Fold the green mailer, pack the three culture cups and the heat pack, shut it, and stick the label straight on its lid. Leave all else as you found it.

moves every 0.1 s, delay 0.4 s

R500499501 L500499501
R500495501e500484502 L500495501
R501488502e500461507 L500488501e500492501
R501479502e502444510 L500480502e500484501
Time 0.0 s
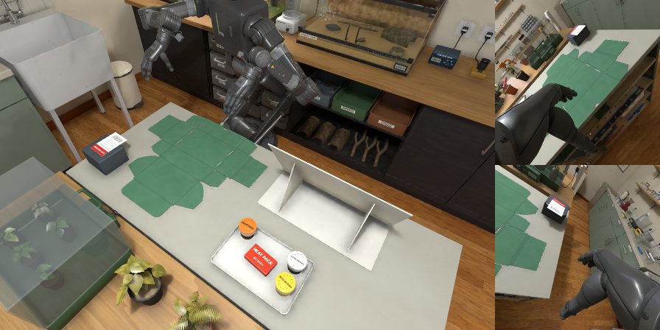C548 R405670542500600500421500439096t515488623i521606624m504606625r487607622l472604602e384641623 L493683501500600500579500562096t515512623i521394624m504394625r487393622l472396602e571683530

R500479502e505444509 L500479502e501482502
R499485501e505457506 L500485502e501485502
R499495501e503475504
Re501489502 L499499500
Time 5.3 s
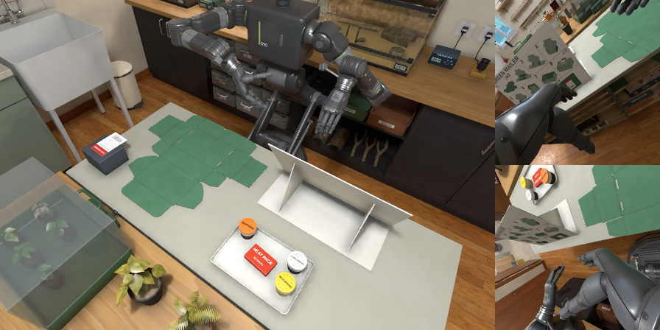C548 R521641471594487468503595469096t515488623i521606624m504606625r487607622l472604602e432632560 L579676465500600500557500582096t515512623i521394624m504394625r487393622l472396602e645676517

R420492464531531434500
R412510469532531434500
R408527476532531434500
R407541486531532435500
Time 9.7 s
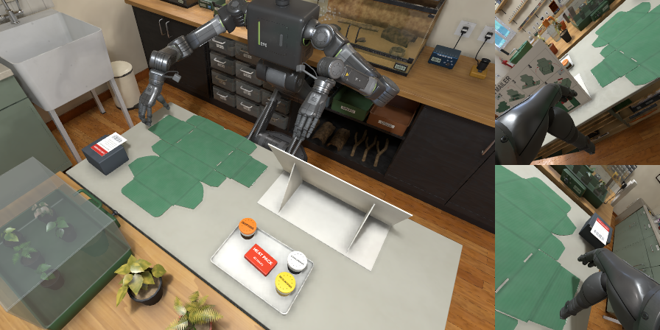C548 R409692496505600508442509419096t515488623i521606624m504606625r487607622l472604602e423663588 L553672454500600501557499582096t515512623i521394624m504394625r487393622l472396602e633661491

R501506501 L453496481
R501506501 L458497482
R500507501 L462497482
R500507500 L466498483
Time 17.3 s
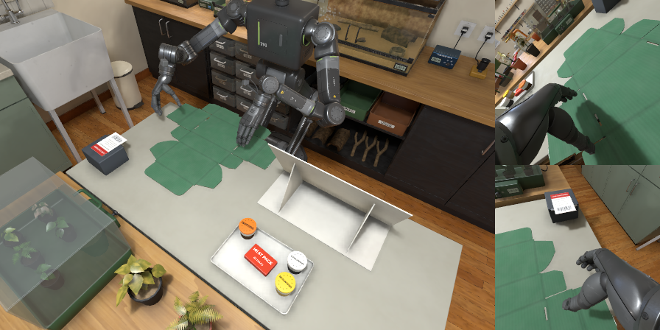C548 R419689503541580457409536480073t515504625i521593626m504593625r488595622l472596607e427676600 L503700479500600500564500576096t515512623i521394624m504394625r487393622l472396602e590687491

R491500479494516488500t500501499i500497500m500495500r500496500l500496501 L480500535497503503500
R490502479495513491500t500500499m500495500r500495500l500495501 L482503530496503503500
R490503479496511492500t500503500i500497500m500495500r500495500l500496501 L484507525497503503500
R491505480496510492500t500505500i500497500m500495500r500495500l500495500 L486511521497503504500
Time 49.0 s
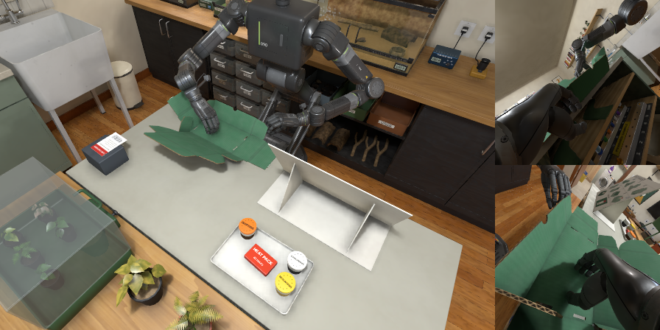C548 R462708497500600499574499433047t515516624i521579626m504577626r488577622l472580609e433678585 L528713496431570481571571504028t515475625i521432625m504431626r488431622l473429609e646684538

Rm500501500 L498499498
Ri500501500 L496495491500501500500
L493491484500502500500
Rt500501500 L489488479500503499500
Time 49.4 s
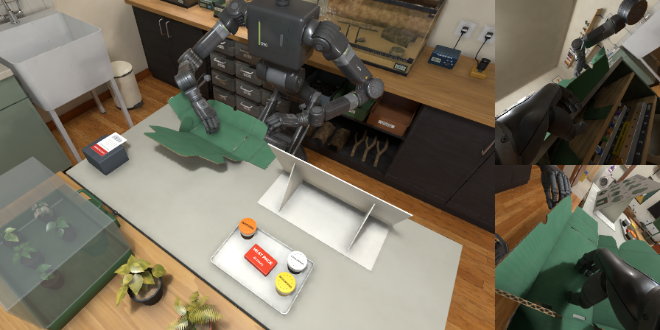C548 R463708497500600499574500433047t515516625i521579626m504577626r488577622l472580609e433678584 L528713495431570481570571504028t515475625i521432625m504431626r488431622l473429609e646685538

L486486478501505497500
Ri500499500 L482483478501509493500r499500500
L480481478501514489500e486468431
Rt500501499 L479484479500518486500e476478440
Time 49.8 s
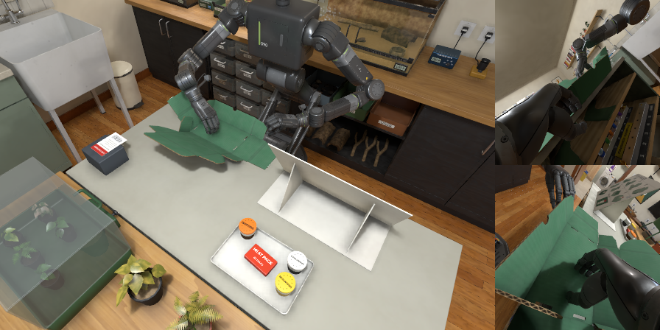C548 R463708497499600500574500433047t515516625i521579625m504577625r488577622l472580609e433678584 L526710491431570483571571502028t515475625i521432625m504431626r488431621l473429609e645684531

L477487481500521486500e465495453
L476490487501524487500
L475491493501526488500t500501500i500498500m500497500r500498500l500499500
Ri500499500 L475493500500524487500m500496500
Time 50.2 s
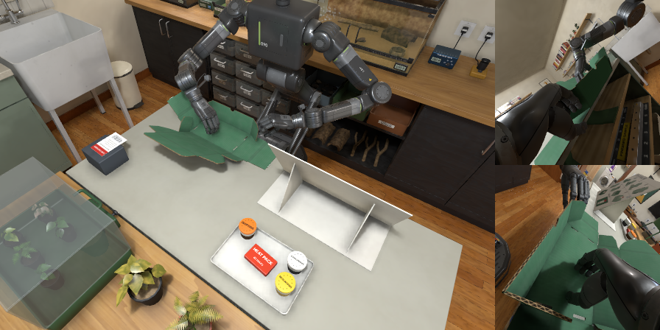C548 R463708497499600500574500433047t515516625i521579625m504577625r488577622l472580609e433678584 L520705484436577493577563493027t515475625i521432625m504432625r487432621l473429609e642675512

Rm500502501 L476495505499520487500t500502499i500498500m500495500l500498500
Rt500503501i500499501 L478498511500516487500t500502500i500495501m500496500r500498500l500497500
Rm500503501 L480501514501513488500t500502500i500495501m500498500
Rt500504501 L484504516501510490500t500503500i500493501m500498500r500497500l500497500
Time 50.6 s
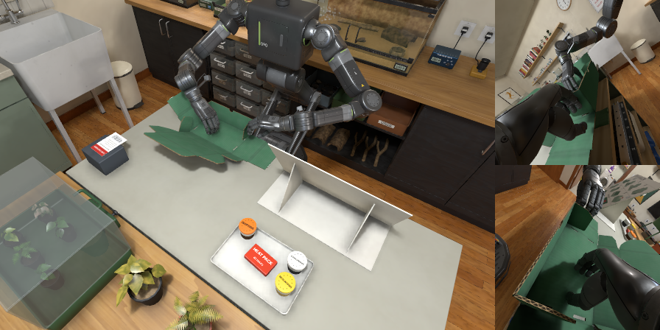C548 R463708497500600499575499433047t515515624i521578625m504576625r488577622l472580609e433678585 L511702480454588513581548465028t515475625i521433625m504431625r487430621l473429609e622676493

Ri499498500 L489506516501508492500i501493500
Rt499503500 L494508515500506495500t500503500i501493500r501498500l500498500
L497507513500505496500m500499500r501498500l500498500
L500501510498502498500i500497500r500499500
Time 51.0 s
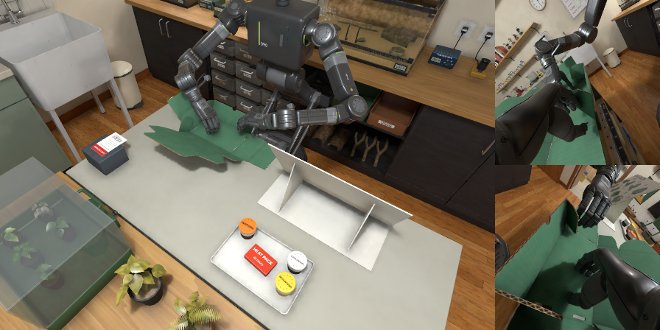C548 R463708497500600500575500433047t515516625i521578626m504578626r488577622l472580609e433678584 L504702485472594521579535450034t515478624i521429625m504427625r487428622l472426609e607676485

L503493506497500499500
Ri500497500 L507482502496497500500i500499500
Rt500503499m500501500 L509473499495495500500t501502500i500499500m500498500r500498500l500499500
L511466498496495499500
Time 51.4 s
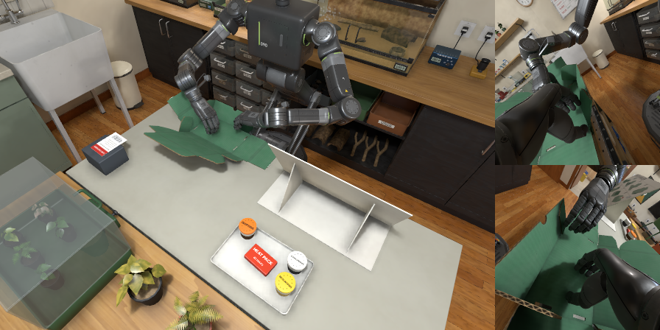C548 R463708497500600500575500433047t515516625i521578626m504578625r488577622l472580609e433678584 L503705490479595522577530444040t514480624i521423625m504426625r488425622l472423609e603676485

L513464498497495498500m500498500l500498500
Rt500504499 L514467495500494498500t500501500e516479495
L514474491502490499500i500501500l500499500e519482498
Rt500503500 L511483483508484502500i500502500
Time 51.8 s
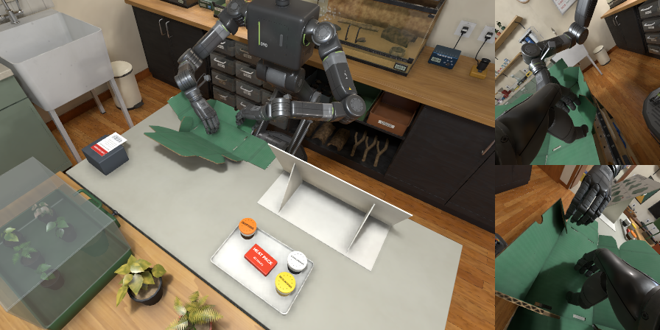C548 R463708497500600500575500433047t515516624i521578626m504578625r488577622l472580609e433678584 L507696490478596515580526447043t515482624i521422625m504425625r487424622l472422609e608672483

L508489477513479504500
Ri499497500 L504493472517475505500
L502495472518475505500
Rt500501501m500500501 L501497474518474505500
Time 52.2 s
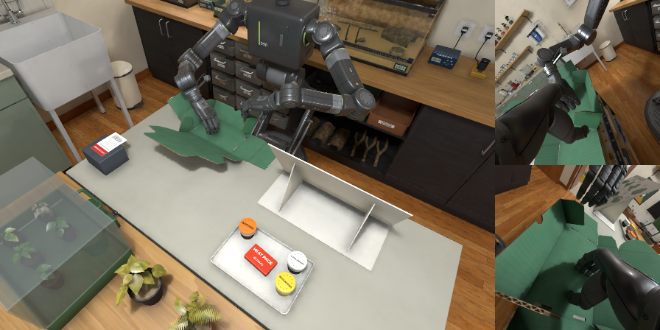C548 R463708496501600499575499433045t515518624i521578625m504578625r488577622l472580609e433678585 L512685487477596515587527458044t515482624i521423625m504424625r487424622l472421609e615666482

L500497475518475505500
Rt500500501 L499497476518475505500
Ri500497499 L498498476518475504500
L496499477518475502500
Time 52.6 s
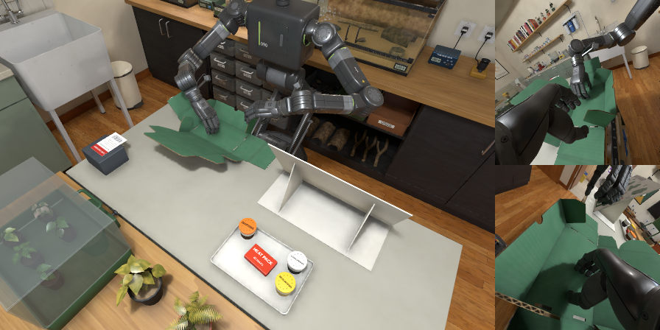C548 R463708496501600499575499433045t515518624i521577625m504578625r488577622l472580609e433678585 L513683477464589527592538496044t515482624i521424625m504424625r487424622l472421609e623665486

Rt500499500 L494500478519475500500
Ri500502500 L493502480518475498500
Ri500503501 L493504482518475496500r500499500
Rt500498500 L492507484518475495500
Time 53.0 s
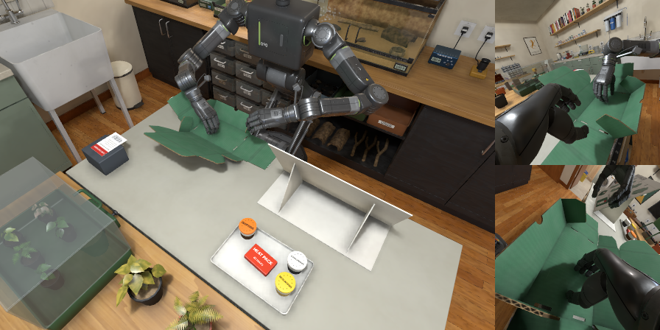C548 R463708496500600500575500433043t515518625i521574625m504578625r488577622l472580609e433678584 L512682468449580533585539537044t515482624i521424625m504424625r487423622l472421609e628664489

L492508484518475494500
Rm500499500 L492511484519476493500
Ri501502500 L492512483519476492500t500501500m500499500
Rt500497500 L492514484520476491500
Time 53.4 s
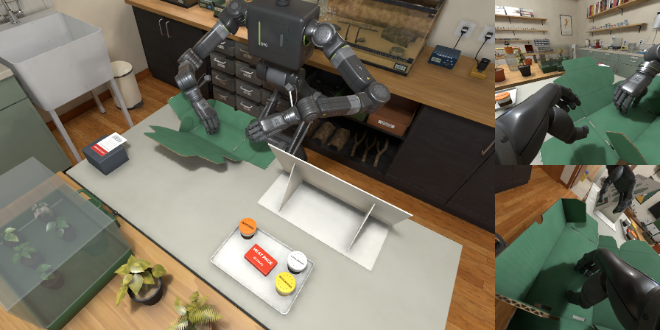C548 R463708496500600500575500433044t515518624i521576625m504578625r488577622l472580609e433678584 L510683460441574533568522570044t515482624i521424625m504424625r487423621l472421609e627663488

L492515485520477491500
Rm499499500 L491515485521477492500
Rt500497501i500503501 L491516485521478492500i500499500l500499500
L490515485521478493500
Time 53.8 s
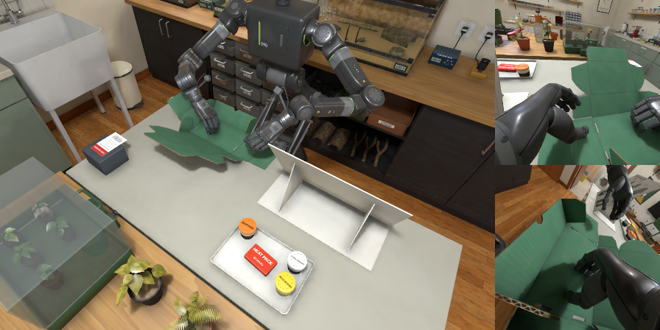C548 R463708496500600500575500433044t515518624i521576625m504578625r488577622l472580609e433678584 L507688454438572533543496590045t515483624i521424625m504423625r487423621l472421609e621667486

L490515485522479494500
Rt499496501 L489513485523480496500
L489511485524481498500e472501493
Rt499495500i500503500m501500500 L489509485525483501500
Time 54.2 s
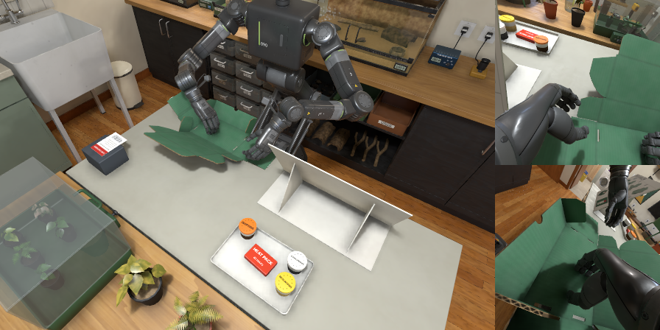C548 R463708496500600500575500433044t515518624i521576625m503577625r488577622l472580609e433678584 L504694448436569534513466593045t515483624i521423625m504423625r487423621l472420609e610670483

Rt499494500 L488508487525485503500
Ri500504500 L488507492521490505500
L487504499515495505500
Rt499494501m500501501 L484502506509502504500
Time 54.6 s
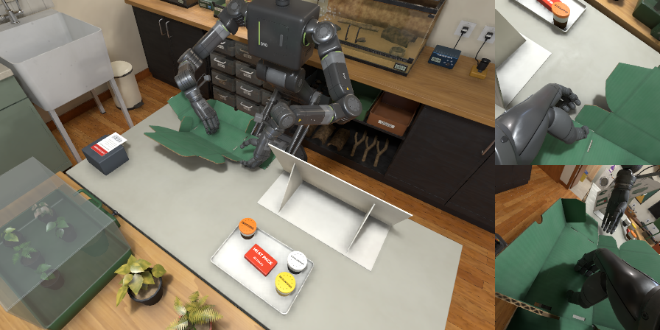C548 R463708496500600500575500433043t515518625i521576625m503577625r488577622l472580609e433678584 L500698443430561536491441581045t515483624i521423625m504423625r487423621l472420609e601672481

Ri500504501 L481500511505507503500
Rt499493501 L485499509
Ri500504501 L493499504501503500500
hold
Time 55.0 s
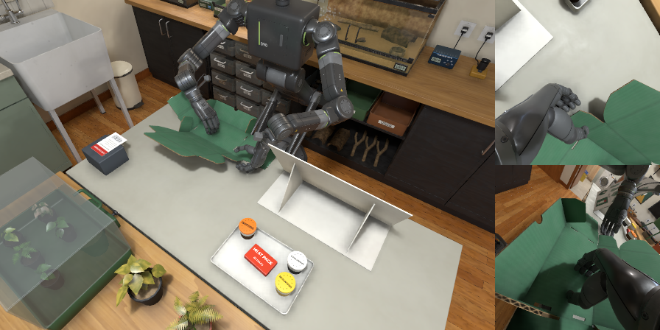C548 R463708496500600500575500433044t515518624i521576625m504577625r488577622l472580609e433678584 L494700441422545543487421560045t515483624i521423625m504423625r487423621l472420609e592673481

Rt499492500m500502500 L500500500500500500500
hold
hold
Rt499493500i500505500 L507493509499505505500
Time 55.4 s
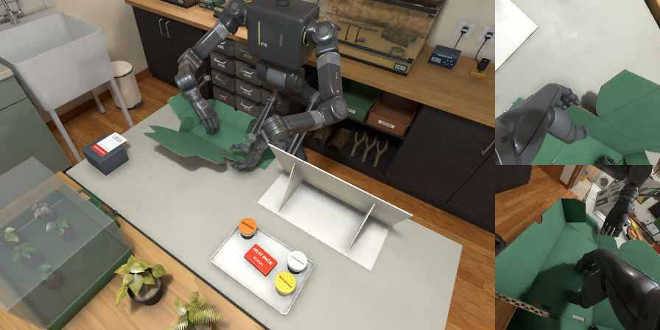C548 R463708496500600500575500433044t515518625i521577625m504576625r488577622l472580609e433678584 L490700443424543549492419559045t515483624i521423625m504423625r487423621l472420609e588673480

L514487516498510510500
L517484520497511513500
Rt500502500i500499500m500499500 L514485520497507513500
Rt501510499i500496500m500498500 L507488522497503512500
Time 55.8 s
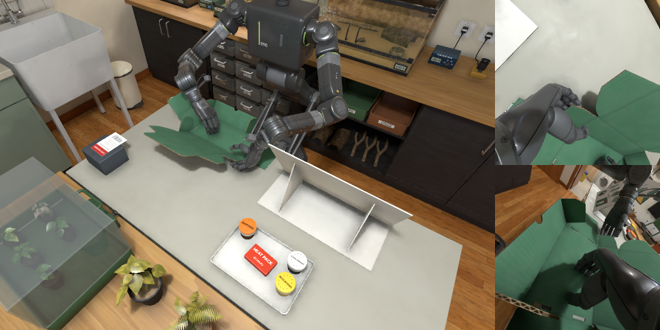C548 R463708496500600500575499433048t515514624i521577625m504578625r488577622l472580609e433678584 L491700444424542550494420559045t515483624i521423625m504423625r487423621l472420609e590674481

Rt501518498i500492499m500496499 L501490523497499511500
Rt502521497i500490499m500495499 L494491523496497507500
Rt501516498i500492499 L488493521494496503500
Rt500504500i500495500 L481495520493496501500m500501500
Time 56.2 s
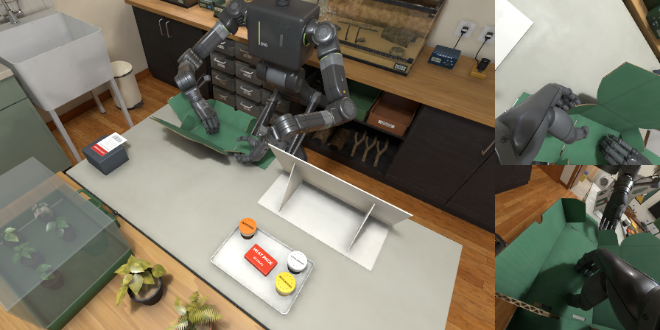C548 R463708496500600500575500433050t515513624i521577625m504578625r488577622l472580609e433678584 L497694452423531556514423562046t515483624i521423625m504422625r487421622l472420609e601677485

Rt499485502i500503501m500504501 L476496518494496501500
Ri500504501 L472498516495497502500e485506501
Rt499484502i500504501m500503501 L469499512496497502500i500501500
Rt499486502 L468503511496499498500
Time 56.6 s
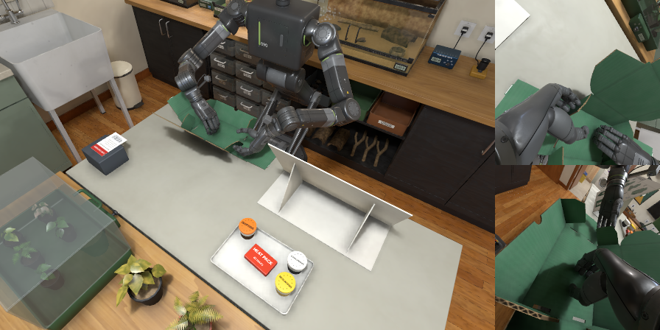C548 R463708496501600499575499433027t516532622i521574624m504574624r488577622l472580609e433678584 L494692459419530551516428568046t515483624i521422625m504422625r487422622l472420609e604680488

Rt499487502i500503501m500501501 L468506510495499493500i500501500
Rt499487501 L473511508494500492500
Rt499487501i500504501 L479513505493500494500
L486513503494500496500m500499500
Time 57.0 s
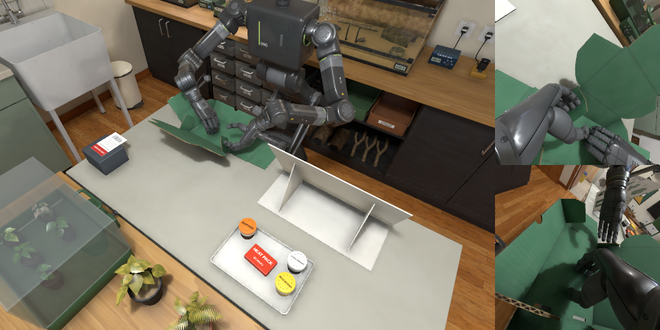C548 R463708496501600499574499433040t516522623i521576625m504577625r488577622l472580609e433678585 L482691465417532545514433573045t515483624i521423625m504423625r487422622l472420609e596683488

L491510502495500497500
L498504499497501499500
L503498497498502501500
Rt500495500 L512488490496503504500r500499500
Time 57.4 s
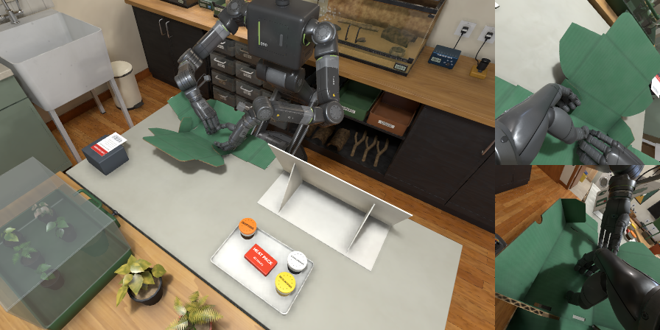C548 R463708496500600500575500433047t515515624i521576626m504577625r488577622l472580609e433678584 L473696467420543542508439579045t515483624i521423625m504424625r487422622l472420609e587683488

Rt500497500i500504500 L519479485493504507500t500502500i500498500m500499500r500497500l500498500
Rt500499500 L519473481490508512500r500496500
Rm499500500 L514472482489511517500t500503500i500497500m500498500r500495500l500498500
Rt500501500 L508472483489514521500m500497500r500497500l500498500
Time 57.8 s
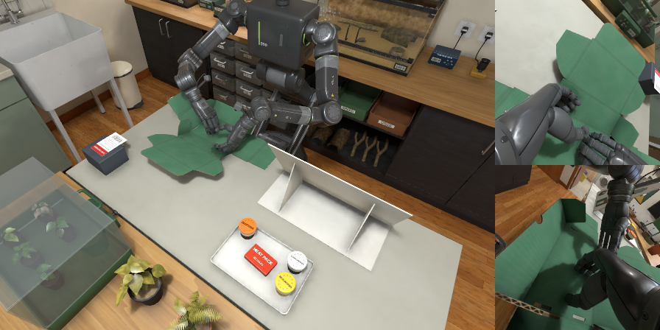C548 R463708496500600500575500433051t515511625i521577626m504578625r488577622l472580609e433678584 L474696466421544542510443581045t515483624i521423625m504423625r488423621l472420609e588683487

Rt500502500 L504476486489514524500t500502500i500498500
Rt500503500 L503484492488513525500t500503500i500497500m500497500r500498500l500497500
Rt500504500 L504494500487512524500r500499500
Rt501505500 L507503515485510523500t500505500i500495500m500496500r500496500l501498500
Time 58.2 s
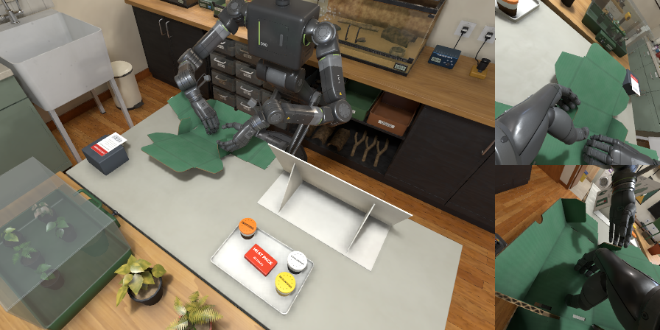C548 R463708496500600500575500433052t514511625i521577625m504578625r488577622l472580609e433678584 L480685459418534547532459585050t515486624i521420625m504421625r488418621l472418609e598681487

Rt501506500 L510509526485507520500l501499500
Rt501507500 L508509523489503513500i500498500l500499500
Rt501508500 L504505512l499501501
Rt501508500 L500503504500501501500l496502501
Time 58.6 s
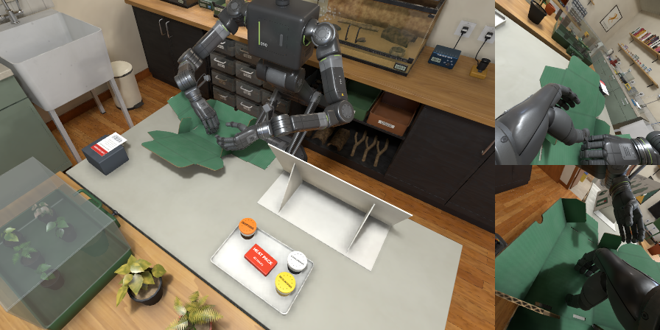C548 R462708497500600500575500433052t514511625i521578625m504578625r488577622l472580609e433678584 L482680458419518556553483583055t515488624i521418625m504418625r488417621l472415609e600684490

Rt501509500 Ll495501501
Rm501498500 Ll494500501
Rt501510499i500501500
Rt501511499i500501501 Ll494501501
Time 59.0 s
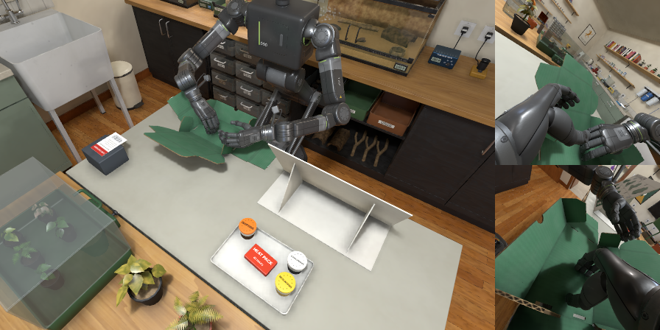C548 R462708497500600500575500433051t514512625i521579625m503579625r488577622l472580609e433678584 L485682464419512557557503582061t515492624i521415625m504415625r488414621l476412609e601693499

Ri500500501m500498501 Ll497500500
Rt501509499 Lt500502500i500497500m500499500
Lt500513500i500484497m500490499r500496500l497499499
Rt501503499i500501500m500499500 Lt499528495i500473493m500475495r500483497l496494498
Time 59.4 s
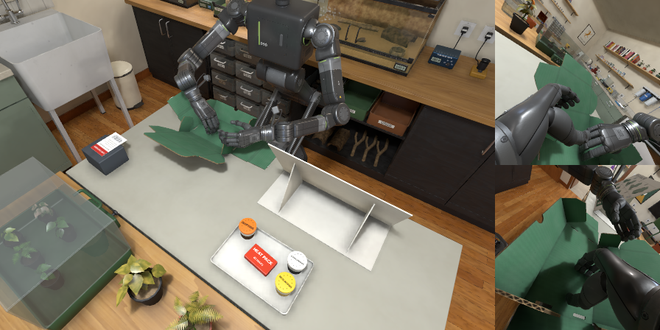C548 R462708497500600500575500433048t515515624i521579625m504578625r488577622l472580609e433678584 L484682464419511557558503582062t515492624i521415625m504415625r488414621l475410609e601693500

Rt500501500 Lt499537486i500466486m500466489r500472492l495480490
Rt500499500 Lt499531484i500471485m500469487r500468488l493472481
Rt500498500m500501500 Lt499518487i500481488r500472486l494474479
Rt500496501 Lt501507493m500488492l498484484
